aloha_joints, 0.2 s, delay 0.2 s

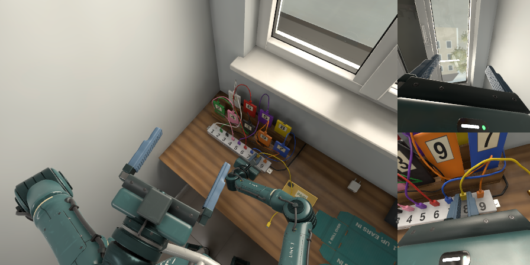R joints 71 10 -118 75 18 -80 -57, 590 -116 60, 77 -38 -51, -44 -90 1, 15. L joints 148 17 -63 98 -110 100 -122, 320 -1 803, 97 -20 -11, 22 95 21, 110. Torso joints 488. Base. Camera 219 -98 1142, 37 24 -90, 26 -95 -15
[2.577, 0.295, -1.100, 1.707, -1.916, 1.739, -2.126, 1.00, 1.248, 0.180, -2.060, 1.309, 0.320, -1.396, -0.988, 0.13, 0.488, 0.000, 0.000, 0.000]

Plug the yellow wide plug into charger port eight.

[2.567, 0.294, -1.107, 1.698, -1.923, 1.729, -2.133, 1.00, 1.210, 0.170, -2.055, 1.235, 0.335, -1.315, -1.003, 0.00, 0.488, 0.000, 0.000, 0.000]
